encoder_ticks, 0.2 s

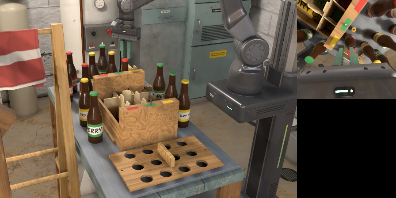R joints 21 35 83 0 62 -64, 505 -239 231, 0 1 -100, 68 -73 0, 16. Torso joints 528. Base. Camera 1050 1099 741, -39 -81 -44, -90 43 3
2287,2446,2994,2053,2751,1320,16,528,0,0,2048

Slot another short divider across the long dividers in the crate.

2323,2455,2979,2046,2759,1176,16,528,0,0,2048
